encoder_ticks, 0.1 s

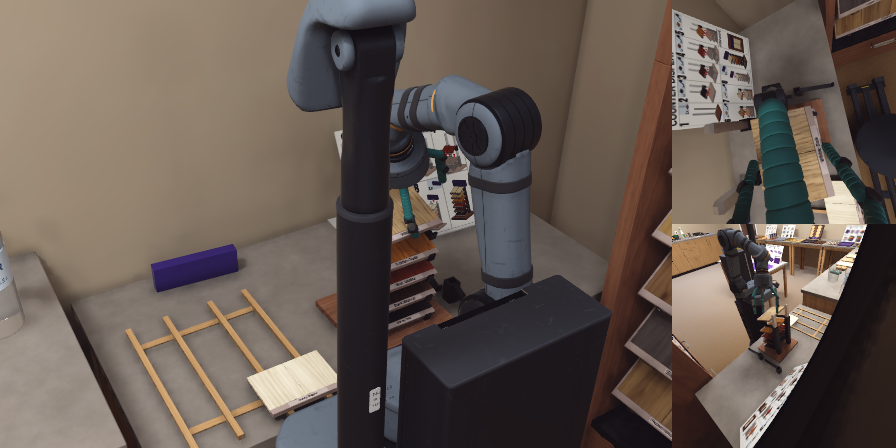R joints 88 -93 4 110 -53 63 69, 443 -261 298, 32 -45 -83, -87 -49 -7, 125. Torso joints 704. Base. Camera -566 495 1037, 73 -43 -53, -51 -86 0
3045,984,2092,3296,1440,2770,2833,125,704,0,0,2048

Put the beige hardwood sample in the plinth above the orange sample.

3036,1001,2114,3279,1419,2781,2862,122,704,0,0,2048
